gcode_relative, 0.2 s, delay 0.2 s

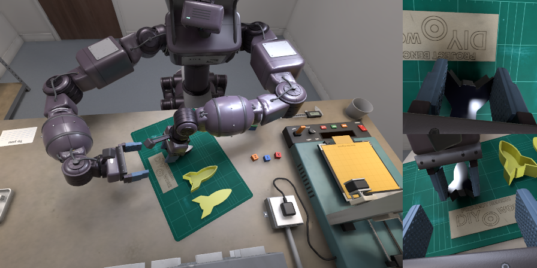R 736 -261 98, -24 93 -29, 97 25 0, 94. L 690 -176 44, 11 -40 -91, -97 -24 -1, 49. Camera 1021 -121 682, -53 10 -84, 12 99 4

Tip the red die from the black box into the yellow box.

T1 G91 G1 X-5.0 Y15.3 Z-2.3
T2 G91 G1 X3.3 Y8.0 Z21.9 A-5.5 B-0.9 C0.5 S38.7
